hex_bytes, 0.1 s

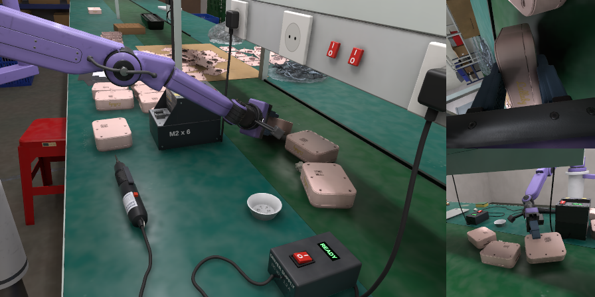R 154 383 875, 54 44 72, -26 90 -35, 42. Camera 441, 2 47 88, 100 -4 0

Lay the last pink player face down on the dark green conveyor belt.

802804804800800800996
